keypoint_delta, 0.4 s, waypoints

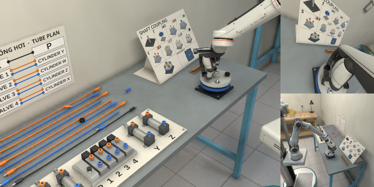R 289 803 1327, 0 100 0, -11 0 99, 10, tips 24 43 155, 25 86 156, 9 64 98, -14 59 88, -31 58 79. Base. Camera 880, -2 56 83, 100 4 0

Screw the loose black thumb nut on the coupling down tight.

R499500500501500495500500504t488500500i512501500m500500500r500500500l501500499 B500500500
